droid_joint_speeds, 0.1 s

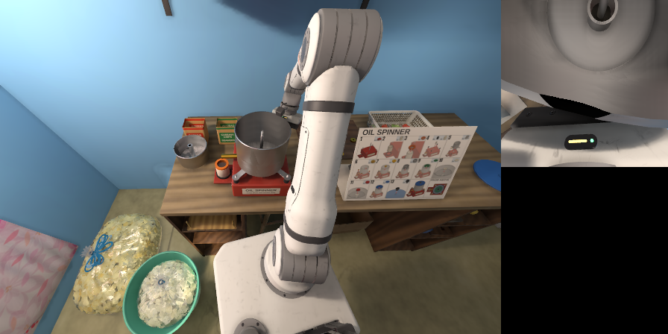R joints 19 27 104 7 65 19, 505 -124 147, -21 19 -96, 67 74 0, 28. Torso joints 505. Base. Camera -5 133 688, 59 -15 -80, -24 -97 0

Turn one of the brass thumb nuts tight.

[0.11, 0.24, -0.41, -0.05, 0.18, -0.06, 0.75, 0.000, 0.000, 0.000, 0.00]
